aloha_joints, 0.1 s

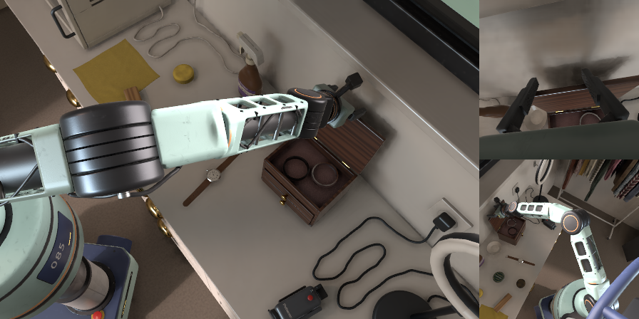R joints -3 62 33 76 31 5 109, 762 384 276, 50 60 -62, 77 -64 0, 73. Torso joints 288. Camera 574 -168 1066, -4 43 -90, 99 12 1
[-0.046, 1.074, 0.581, 1.327, 0.538, 0.083, 1.899, 0.91, 0.288]

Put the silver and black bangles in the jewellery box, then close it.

[-0.054, 1.093, 0.582, 1.310, 0.536, 0.077, 1.894, 0.91, 0.288]
